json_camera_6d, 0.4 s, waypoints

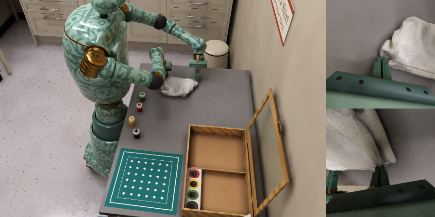R 20 -210 1909, 28 48 83, -95 3 30, 2. L 213 -185 1900, -5 98 19, -99 -6 8, 2. Base. Camera 1261, -1 -69 -72
{"right": {"position": [0.020, -0.210, 1.909], "rotation": [-0.120, 0.878, -0.463, -0.954, 0.028, 0.299], "gripper": 0.002}, "left": {"position": [0.213, -0.185, 1.900], "rotation": [-0.092, 0.185, -0.978, -0.995, -0.062, 0.082], "gripper": 0.002}, "base": [0.000, 0.000, 0.000]}

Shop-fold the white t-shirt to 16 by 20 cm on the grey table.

{"right": {"position": [0.021, -0.213, 1.905], "rotation": [-0.119, 0.879, -0.462, -0.953, 0.028, 0.300], "gripper": 0.002}, "left": {"position": [0.213, -0.187, 1.896], "rotation": [-0.093, 0.185, -0.978, -0.995, -0.062, 0.083], "gripper": 0.001}, "base": [0.000, 0.000, 0.000]}
